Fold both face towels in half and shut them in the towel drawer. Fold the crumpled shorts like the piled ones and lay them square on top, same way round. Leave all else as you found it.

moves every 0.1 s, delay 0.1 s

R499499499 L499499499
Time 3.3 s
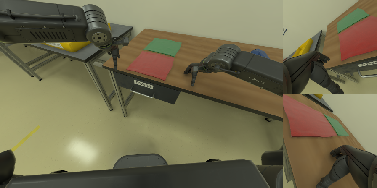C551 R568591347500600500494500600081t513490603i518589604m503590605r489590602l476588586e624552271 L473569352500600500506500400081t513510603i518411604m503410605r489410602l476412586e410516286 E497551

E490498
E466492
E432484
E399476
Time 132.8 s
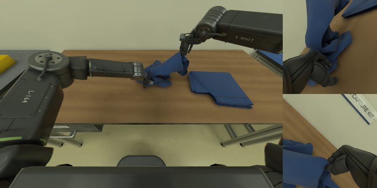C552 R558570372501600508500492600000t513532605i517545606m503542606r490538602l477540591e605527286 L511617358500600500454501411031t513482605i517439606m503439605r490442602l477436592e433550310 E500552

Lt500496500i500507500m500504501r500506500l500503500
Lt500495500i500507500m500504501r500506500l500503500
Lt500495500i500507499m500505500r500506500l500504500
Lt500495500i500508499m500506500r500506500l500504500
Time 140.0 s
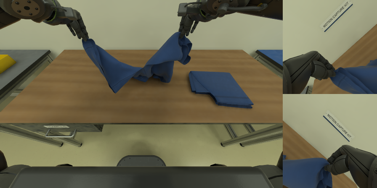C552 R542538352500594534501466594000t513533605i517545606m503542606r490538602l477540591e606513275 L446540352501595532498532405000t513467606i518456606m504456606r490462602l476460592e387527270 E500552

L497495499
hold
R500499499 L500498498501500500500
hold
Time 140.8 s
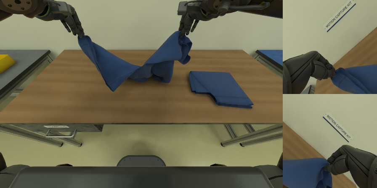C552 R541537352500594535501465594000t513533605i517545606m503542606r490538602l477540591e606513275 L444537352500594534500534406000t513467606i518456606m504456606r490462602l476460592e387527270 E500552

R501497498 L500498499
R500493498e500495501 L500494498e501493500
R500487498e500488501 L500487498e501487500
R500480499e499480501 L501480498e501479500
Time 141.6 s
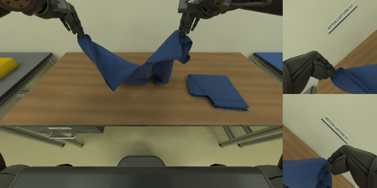C552 R541536352500594534501466594000t513533605i517545606m503542606r490538602l477540591e606514275 L444536352500594534500534406000t513467606i518456606m504456606r490462602l476460592e387527269 E500552

R500472498e500473501 L500472498e500473501
R500472499e500473501 L500472498e500472501
R500472499e499472501 L500472499e501472501
R500471499e499473501 L500472499e501472501
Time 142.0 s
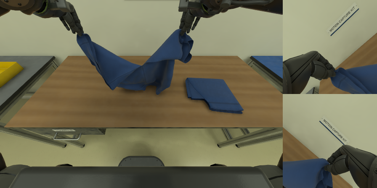C552 R541535351500594534501466594000t513533605i517545606m503542606r490538602l477540591e606514275 L444536352500594534500534406000t513467606i518456606m504456606r490462602l476460592e387527270 E500552

R500471498e499473501 L501471499e501473501
R500472498e500474501 L501472498e501473501
R501473498e500474501 L500472498e501473501
R501473498e500473501 L500472498e500473501
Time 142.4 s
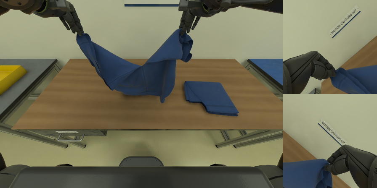C552 R541535351500594534501466594000t513533605i517545606m503542606r490538602l477540591e606513274 L444536352500594534500534406000t513467606i518456606m504456606r490462602l476460592e387527269 E500552

R501471499e500472501 L500472499e500472501
R500471499e499471501 L500472499e500472501
R500472499e499472501 L500473499e500472501
R500476498e500474501 L500476498e500474501
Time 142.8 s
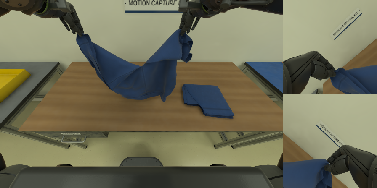C552 R541536352500594534501466594000t513533605i517545606m503542606r490538602l477540591e606514274 L444536352500594534500534406000t513467606i518456606m504456606r490462602l476460592e387527269 E500552

R500482498e501479501 L501482498e500479501
hold
hold
hold
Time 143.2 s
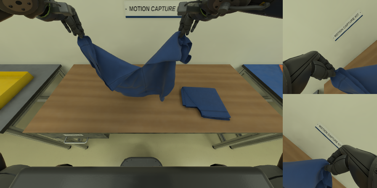C551 R541537351500594535500465594000t513533605i517545606m503542606r490538602l477540591e606513275 L444538352500594534500534406000t513467606i518456606m504456606r490462602l476460592e387527269 E500552

hold
hold
hold
L500498498
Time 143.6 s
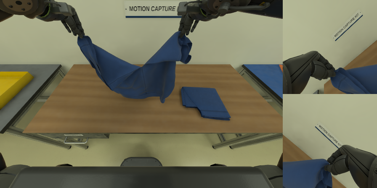C552 R541537351500594534500466594000t513533605i517545606m503542606r490538602l477540591e606513274 L444538352500594534500534406000t513467606i518456606m504456606r490462602l476460592e387527269 E500552

hold
hold
hold
hold
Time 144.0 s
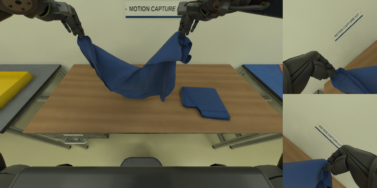C552 R541537351500594534501466594000t513533605i517545606m503542606r490538602l477540591e606513275 L444538352500594534500534406000t513467606i518456606m504456606r490462602l476460592e387527269 E500552

hold
hold
hold
hold
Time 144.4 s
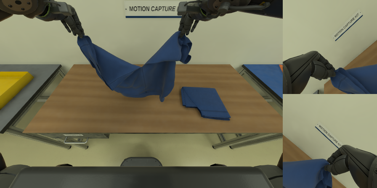C552 R541537351500594534501466594000t513533605i517545606m503542606r490538602l477540591e606513275 L444538352500594534500534406000t513467606i518456606m504456606r490462602l476460592e387527269 E500552

hold
hold
hold
hold
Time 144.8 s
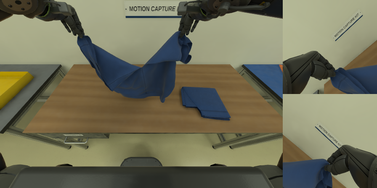C552 R541537351500594534501466594000t513533605i517545606m503542606r490538602l477540591e606513275 L444538352500594534500534406000t513467606i518456606m504456606r490462602l476460592e387527269 E500552

hold
hold
hold
hold
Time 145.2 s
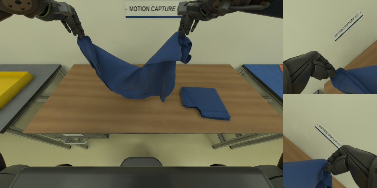C552 R541537351500594534501466594000t513533605i517545606m503542606r490538602l477540591e606513275 L444538352500594534500534406000t513467606i518456606m504456606r490462602l476460592e387527269 E500552

hold
hold
hold
hold
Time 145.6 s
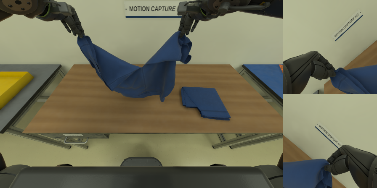C552 R541537351500594534501466594000t513533605i517545606m503542606r490538602l477540591e606513275 L444538352500594534500534406000t513467606i518456606m504456606r490462602l476460592e387527269 E500552

hold
hold
hold
hold
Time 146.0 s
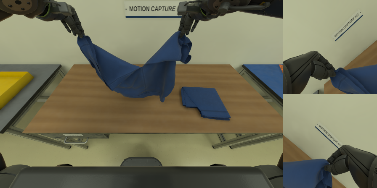C552 R541537351500594534501466594000t513533605i517545606m503542606r490538602l477540591e606513275 L444538352500594534500534406000t513467606i518456606m504456606r490462602l476460592e387527269 E500552

hold
hold
hold
hold
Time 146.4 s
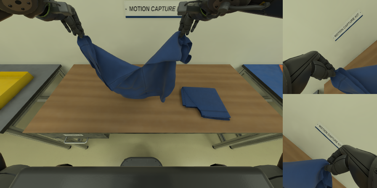C552 R541537351500594534501466594000t513533605i517545606m503542606r490538602l477540591e606513275 L444538352500594534500534406000t513467606i518456606m504456606r490462602l476460592e387527269 E500552

hold
hold
hold
hold
hold
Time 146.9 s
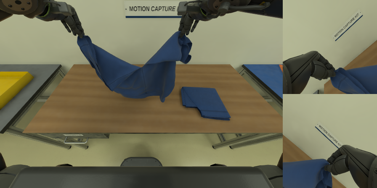C552 R541537351500594534501466594000t513533605i517545606m503542606r490538602l477540591e606513275 L444538352500594534500534406000t513467606i518456606m504456606r490462602l476460592e387527269 E500552

hold
hold
hold
R498498492499500500500 L497498492499500500500
R495498485498500500500e497492495 L494497485498500500500
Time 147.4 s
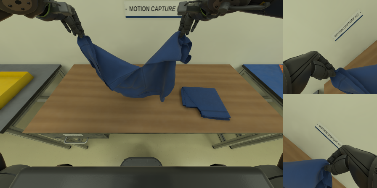C552 R541537351500594534501466594000t513533605i517545606m503542606r490538602l477540591e606513275 L444538352500594534500534406000t513467606i518456606m504456606r490462602l476460592e387527269 E500552

R492497475496500500500e496486490 L491496476496500500500e493498484
R489497468495500500500e495481485 L489496469495500500500e492495478
R490497464494500500500e495480483 L489496464494500500500e491494475
R492498463494500500500e497483484 L491498463494500500500e492495475
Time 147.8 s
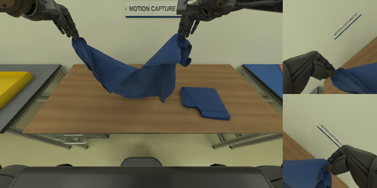C552 R539537344500595530501470595000t513533605i517545606m503542606r490538602l477540591e606509271 L441537344500595530500530405000t513467606i518456606m504456606r490462602l476460592e384526265 E500552

R495500464493500500500e500489486 L494500463494500500500e493497478
R497502464493500500500e502494488 L497502464493500500500e494500481
R499504466493500500500e504498489 L499503466493500500500e495502485
R500504468494500500500e505499490 L501504468493500500500e496502487
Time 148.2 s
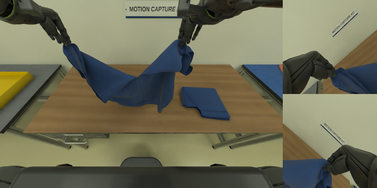C551 R537537332500597524500476597000t513533605i517545606m503542606r490538602l477540591e606505267 L439537333501597524500524403000t513467606i518456606m504456606r490462602l476460592e382526257 E500552

R501504473495500500500e504498490 L502504473495500500500e497500489
R502503479496500500500e503497490 L502504479496500500500e498498490
R502502487497500500500e501497493 L501503487
hold
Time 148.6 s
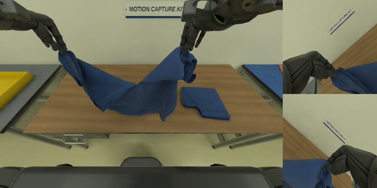C551 R537539324500598519500481598000t513533605i517545606m503542606r490538602l477540591e607504263 L439539324501598519500519402000t513467606i518456606m504456606r490462602l476460592e380526253 E500552

hold
hold
hold
hold
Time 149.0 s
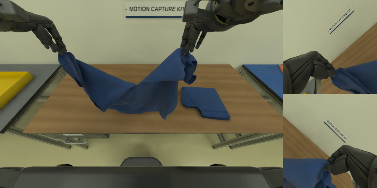C551 R537539323500598517501483598000t513533605i517545606m503542606r490538602l477540591e607504262 L439539323501598518500518402000t513467606i518456606m504456606r490462602l476460592e380526252 E500552

hold
R501499498
R501499497 L502498497
hold
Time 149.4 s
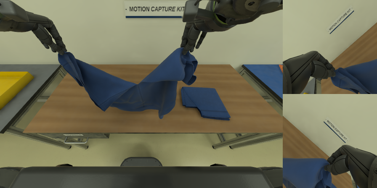C551 R537539323500598517501483598000t513533605i517545606m503542606r490538602l477540591e607504262 L439539323501598518500518402000t513467606i518456606m504456606r490462602l476460592e380526252 E500552

hold
hold
hold
hold
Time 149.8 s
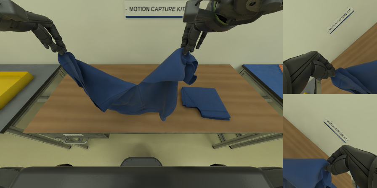C551 R537539323500598517501483598000t513533605i517545606m503542606r490538602l477540591e607504262 L439539323501598518500518402000t513467606i518456606m504456606r490462602l476460592e380526252 E500552

hold
hold
R501504504 L501504504
R501509511 L501509511
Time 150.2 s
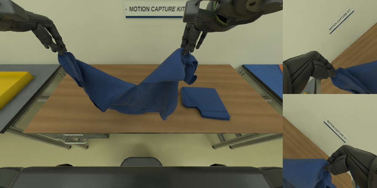C551 R537539323500598517501483598000t513533605i517545606m503542606r490538602l477540591e607504262 L439539323501598518500518402000t513467606i518456606m504456606r490462602l476460592e380526252 E500552

R500516520501500500500 L501516520501500501500
R500521526 L500521526
R500525530502500500500 L500525529
R500526530 L500527530502500500500e503502513
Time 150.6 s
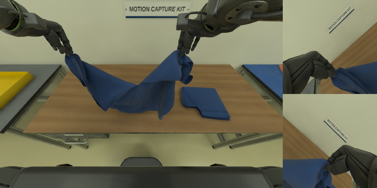C551 R537545330500598518501482598000t513533605i517545606m503542606r490538602l477540591e606505266 L439544330500598518500518402000t513467606i518456606m504456606r490462602l476460592e381526254 E500552

R500527529503500500500 L500528529e504501513
R501528528 L500528528503500500500e504501513
R501529527 L500528527
R501529526502500501500 L500529527
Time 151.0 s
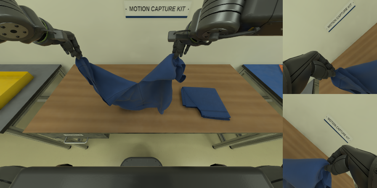C551 R537554340501598520500480598000t513533605i517545606m503542606r490538602l477540591e605508272 L439554340500598520500520402000t513467606i518456606m504456606r490462602l476460592e382526259 E500552

R501530526e493510519 L500530527502500501500
R501530526503500501500 L500531526
R500531526 L501530525503500500500
R500531525 L501531525
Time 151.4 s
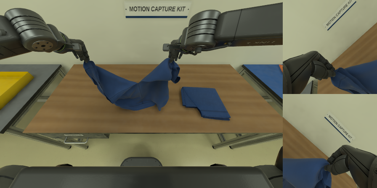C552 R537564349500598522501478598000t513533605i517545606m503542606r490538602l477540591e602512278 L439564349499598521500521402000t513467606i518456606m504456606r490462602l476460592e384527264 E500552

R500532525502499500500 L501532525503500500500
R501532524 L500532525
R501532524502500500500 L500532524502500500500e507515521
R501533524502500500500 L501532524502500500500e507516521
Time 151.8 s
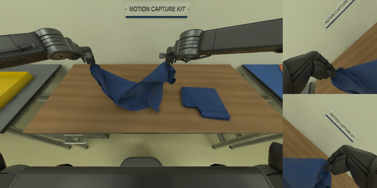C552 R537575358500597523500477597000t513533605i517545606m503542606r490538602l477540591e600517285 L439575358499597523499523403000t513467606i518456606m504456606r490462602l476460592e386530270 E500552

R501533524 L501533523e508515521
R501533524503500501500 L500533524503500500500e510512521
R501532523 L500533524
R501533523503500501500 L500532524503500500500
